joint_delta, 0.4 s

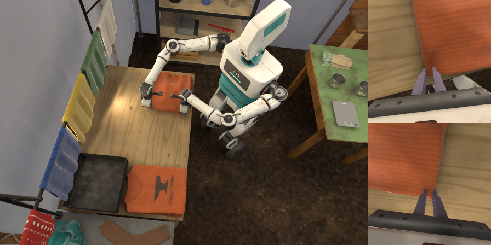R joints 91 30 -114 57 -78 77 -109, 572 -298 820, -8 -8 -99, 71 69 -11, 18. L joints 76 -7 -91 70 -98 83 31, 406 -125 820, -8 -7 -99, -72 -69 10, 20. Torso joints 350. Base. Camera 972 498 2304, -31 -33 -89, -80 60 6

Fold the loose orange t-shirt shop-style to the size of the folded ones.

R498502500503498493501491 L498499499498499499499489 B500500500
